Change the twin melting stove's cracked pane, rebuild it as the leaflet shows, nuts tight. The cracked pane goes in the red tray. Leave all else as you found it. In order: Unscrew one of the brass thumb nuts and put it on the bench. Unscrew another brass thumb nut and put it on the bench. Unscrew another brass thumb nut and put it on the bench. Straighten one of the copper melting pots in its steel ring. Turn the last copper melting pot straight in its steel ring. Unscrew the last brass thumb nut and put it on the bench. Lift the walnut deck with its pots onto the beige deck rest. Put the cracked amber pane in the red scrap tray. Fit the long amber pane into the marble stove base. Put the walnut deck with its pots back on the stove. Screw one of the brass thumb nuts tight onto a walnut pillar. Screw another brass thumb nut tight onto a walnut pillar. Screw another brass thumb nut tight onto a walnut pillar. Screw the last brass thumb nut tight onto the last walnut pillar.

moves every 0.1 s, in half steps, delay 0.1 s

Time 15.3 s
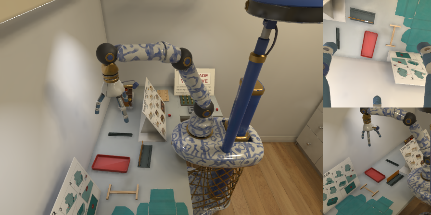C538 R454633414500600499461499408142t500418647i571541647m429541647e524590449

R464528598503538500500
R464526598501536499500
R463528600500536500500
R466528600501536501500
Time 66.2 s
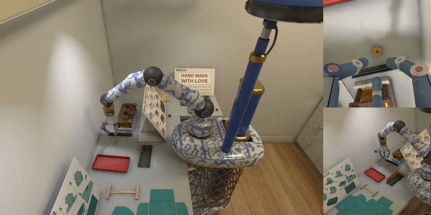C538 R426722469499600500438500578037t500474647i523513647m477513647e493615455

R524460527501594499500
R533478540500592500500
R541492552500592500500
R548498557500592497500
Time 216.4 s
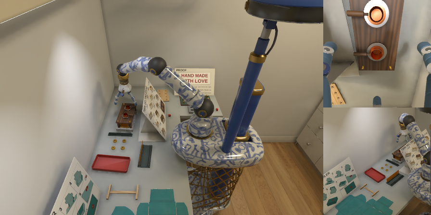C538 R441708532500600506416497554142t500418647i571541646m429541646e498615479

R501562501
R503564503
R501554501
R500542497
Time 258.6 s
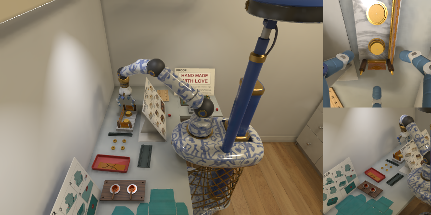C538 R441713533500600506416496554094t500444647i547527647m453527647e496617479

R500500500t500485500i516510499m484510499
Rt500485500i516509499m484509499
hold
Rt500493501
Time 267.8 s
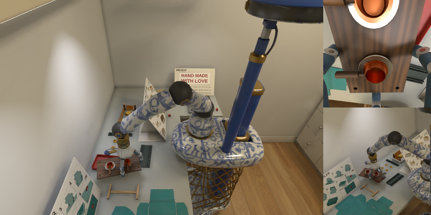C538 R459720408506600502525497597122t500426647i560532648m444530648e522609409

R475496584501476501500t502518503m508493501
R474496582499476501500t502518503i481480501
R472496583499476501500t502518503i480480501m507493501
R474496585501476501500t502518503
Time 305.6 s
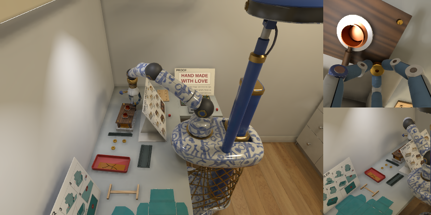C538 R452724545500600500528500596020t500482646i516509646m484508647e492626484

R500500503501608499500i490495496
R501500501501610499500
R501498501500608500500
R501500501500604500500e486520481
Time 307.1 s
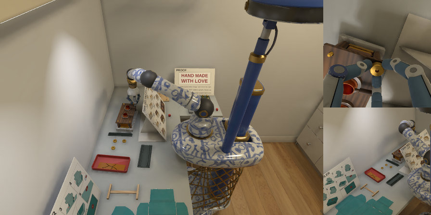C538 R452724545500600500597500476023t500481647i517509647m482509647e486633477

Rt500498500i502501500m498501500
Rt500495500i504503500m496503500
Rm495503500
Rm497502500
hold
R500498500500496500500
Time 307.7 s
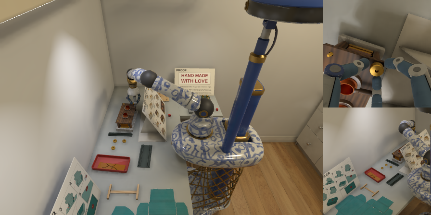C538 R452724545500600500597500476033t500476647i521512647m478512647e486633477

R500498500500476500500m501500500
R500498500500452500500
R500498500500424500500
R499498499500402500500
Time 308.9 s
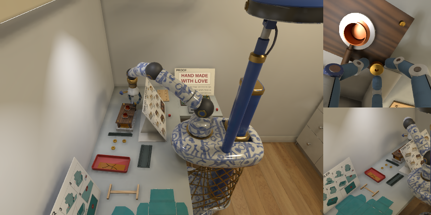C538 R452724545500600500500500600033t500475647i521512647m479512647e494624486

R500500500499392501500e513492518
R500498500499392501500
R500498500500392500500
R500500500500392500500
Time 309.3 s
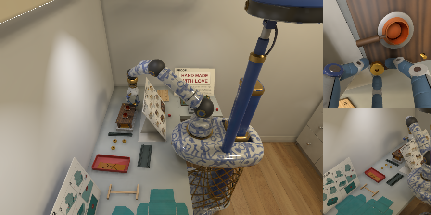C538 R452724545500600500426500567033t500475647i521512647m479512647e497622490

R499500499500392500500
R500498500500392500500
R500498500499392501500
R500500500499392501500
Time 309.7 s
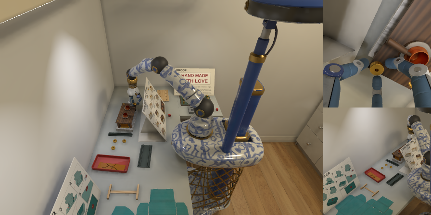C538 R452724545500600500400500491033t500475647i521512647m479512647e501620495

R500500500500392500500
R500500500500392500500
R500500500500392500500
R500500500500392500500
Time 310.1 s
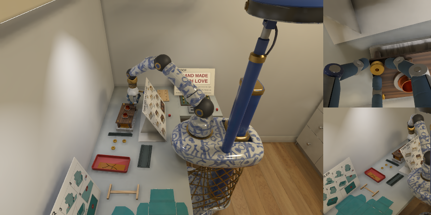C538 R452724545500600500440500420033t500475647i521512647m479512647e505620500

R500498500499392501500
R500498500499396501500e513500518
R500502500500416500500
R499504499500440500500t500504500i497498500m503498500
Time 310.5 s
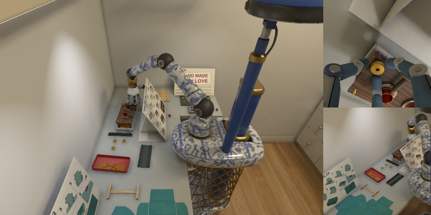C538 R452724545500600500517500402033t500475647i521512647m479512647e509620505

R501502501500468500500t500506500i495497500m505497500
Rm505497500
Rt500506500i495497500m505497500
Rt500506500i499499500m505497500
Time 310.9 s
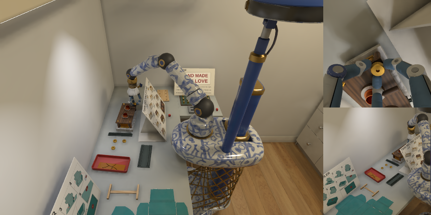C538 R452724545500600500545500411024t500480647i518510647m482510647e510620507

Rt500503498i495497497m505497497
Rt500506497i490495495m509495495
Rt500507496i489494494m510494494
R500498500500504500500t500505497i491496496m508496496
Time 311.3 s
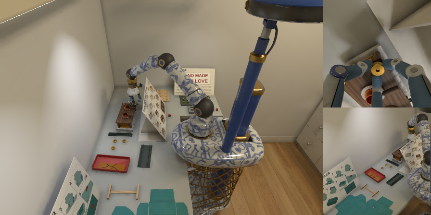C538 R452725545500600500544500410021t500482647i517509647m484509647e510620507

R500498500500522500500
R500498500500546500500
R501498499500574500500
R501498499500594500500
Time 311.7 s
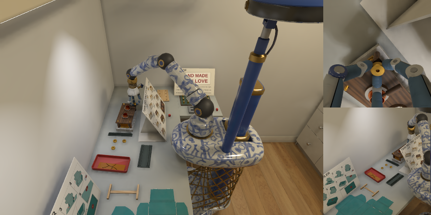C538 R452725545500600500528500404020t500482646i517509646m484509647e509620506

R500498500501604499500t500507497i490496495m509495495
R500498500501606499500t500508497i489495495m510495495
R500500500500606500500i488495495m511494495
R500498500500604500500
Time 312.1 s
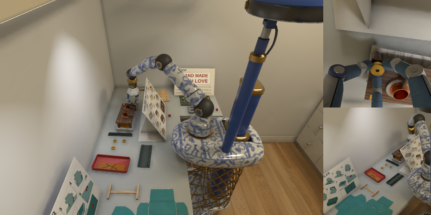C538 R452725545500600500453500412020t500482646i517509646m485508646e506620501

R499498499500604497500
R499500499500606497500
R500500500500606500500
R500498500500604500500
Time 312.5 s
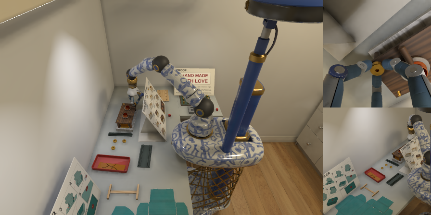C538 R452725545501600500404501473020t500482647i517508647m485508646e502620497

R500498500501606499500
R500500500501606499500
R499500499500606500500e479510473
R500500500500606500500
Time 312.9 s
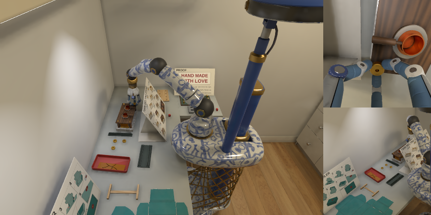C538 R452725545500600500414500551020t500482647i516508647m484508647e498621492

R500500500501604499500
R500500500501604499500
R500500500501606499500t500509496i488498495m509492494
R500500500500606500500
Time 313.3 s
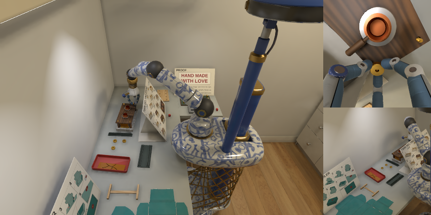C538 R452725545500600500476500597020t500482646i517507646m486510647e494624487

R499500501500606500500
R499498501501602499500t500507497i489501496m506491495
R500498500501584499500t500505497i491503497m504490496
R501500501500560500500t500506497i490502497m505489496
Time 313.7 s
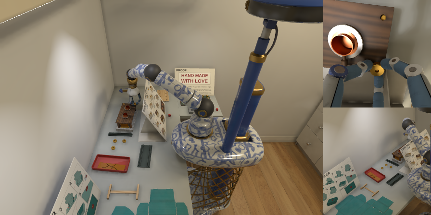C538 R452725545500600499553500585019t500483646i516506646m486512646e491627483

R501498501500532500500i491502497m504488496
Rt500508497i490502497m505487495
Rt500509496i492497496m506487495
Rt500510496m506486494
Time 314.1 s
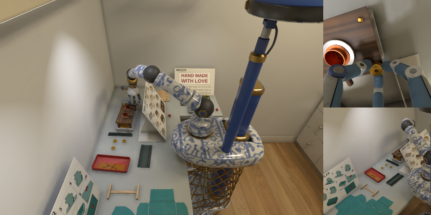C538 R452724545500600500575500566020t500481646i513510646m486511646e490628482

hold
hold
R499500499500518500500t500514493i488492493m511483491
R499500499500540500500t500518491i484489490m515480487
R499498499501560499500m515479487e488514484
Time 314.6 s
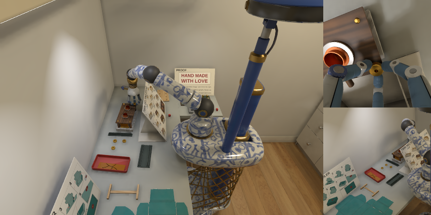C538 R452725545500600500581500559019t500482646i513509645m486511646e490628482

R499498499501576499500t500518491i483491490
R499498499500584500500m514479487
R500500500500582500500
R500500503501568499500i480493489m516482488
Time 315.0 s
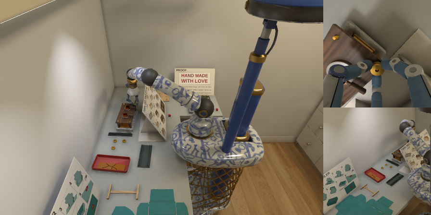C538 R452725545500600499600500507018t500482646i516507646m485508646e487631479

R500498503501548499500
R501498501500528500500i477494488m517488489
Rm519494490
Ri477493488m519500492
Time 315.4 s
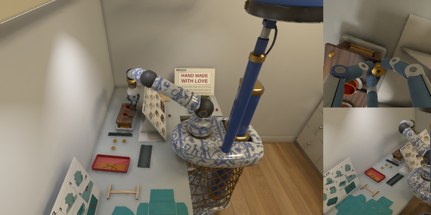C538 R451725545500600499597500477017t500485645i517507646m483497644e486633478

Rm520501492
Rt500511495i483494492m513497494
R506500500t500503499i494498498m505499498
Rt500499500i500501500m500499500
Rt500499500i501501500m499500500
R504500502t500499499i501501499m499501499
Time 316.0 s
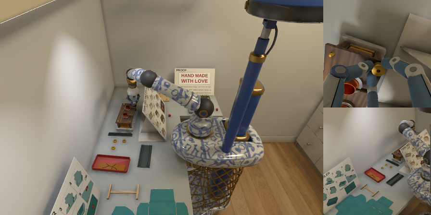C538 R451724545500600500597500476019t500484646i518506646m483498645e486633478

Rt500499499i501502499m498502499
Rt500495499i504504500m495506500
Rt500492501i505505501m494511502
Rt500492501i503504501m495513502
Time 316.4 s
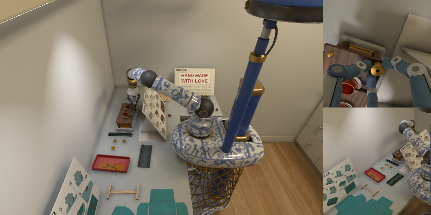C538 R452724545500600499597500476025t500481645i520508646m480499644e486633478

Rt500495501m499509502
Ri500502500m500505501
Rm501502501
hold
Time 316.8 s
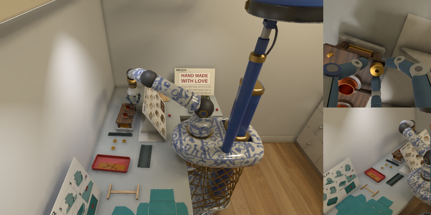C538 R452724545500600499597500476037t500473646i523513646m476512646e486633478

Rm501501500
hold
R500496500
R500482500500496500500
R500464497500490500500
R495450486500466500500
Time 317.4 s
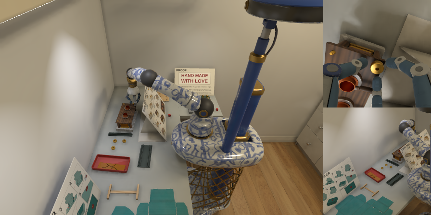C538 R452722545500600500598500479037t500473646i523513646m477513646e487632478

R490448471500438500500
R481466445500420500500e511464464
R472486420500414500500e509468452
R469496407500412500500e510470451
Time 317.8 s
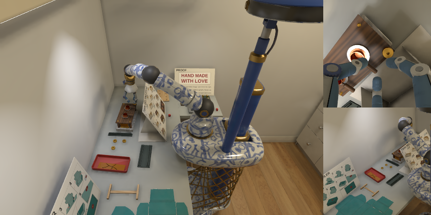C538 R449713536500600500596500527037t500473646i523513646m477513646e489624472

R469498405499412499500
R469498405499412499500
R469500405497414500500
R469500405499414501500
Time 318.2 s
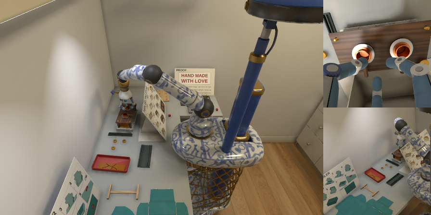C538 R442713515500600500558499582037t500473646i523513646m477513646e492617462

R466498404500412500500
R466498404499412499500
R466500404497414500500
R469500405499414501500
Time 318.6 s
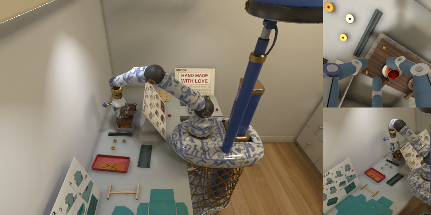C538 R434713494500600500494500600037t500473646i523513646m477513646e495614455

R470500406499414501500
R471510413499412499500e496508477
R473526425499410499500
R482550449499412501500
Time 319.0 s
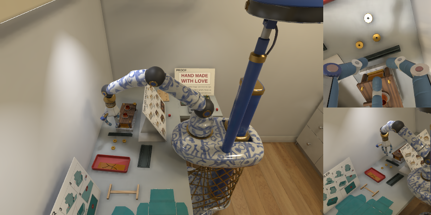C538 R428715474501600500432500574037t500473646i523513646m477513646e495613449

R493570477499416501500
R499572493499428501500
R499564499499444501500
R500544500499462501500
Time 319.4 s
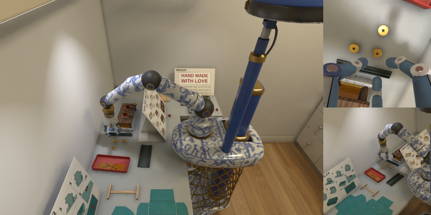C538 R426729469500600500403500523037t500473646i523513646m477513646e491619451

R501526501499478501500
R503512500500490500500
hold
hold
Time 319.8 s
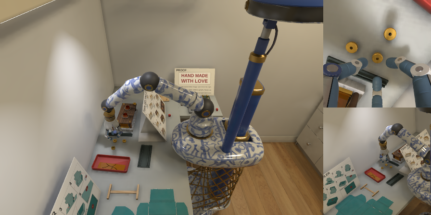C538 R426734469500600500400500508037t500473646i523513646m477513646e489622453

hold
R499514501
R499528501
R500534500
R501534499
